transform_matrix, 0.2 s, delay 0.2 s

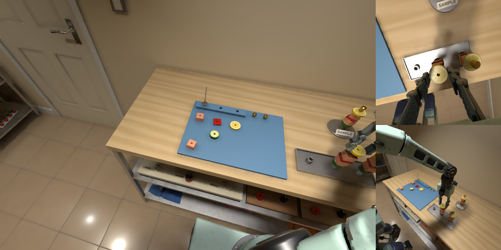R 452 -296 158, 0 0 -100, 3 -100 0, 44. Base. Camera -7 156 659, 60 18 -78, 28 -96 0
matrix: 1.000 0.025 0.001 0.452 0.025 -1.000 -0.002 -0.296 0.001 0.002 -1.000 0.158; gripper: 0.044
base: 0.000 0.000 0.000

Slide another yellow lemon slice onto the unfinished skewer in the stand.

matrix: 1.000 0.026 0.002 0.452 0.026 -1.000 -0.002 -0.296 0.002 0.002 -1.000 0.137; gripper: 0.043
